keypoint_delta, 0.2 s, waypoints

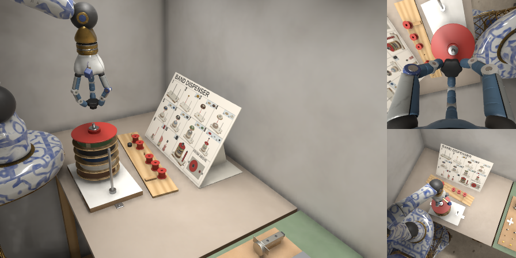R -300 398 947, -1 100 0, -97 -1 26, 38, tips 0 -27 147, 24 14 146, -22 13 146. Base. Camera 676, 2 46 89, 100 -4 0

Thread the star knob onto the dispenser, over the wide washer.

R498513496486500508517501495t500522489i474483485m524486486
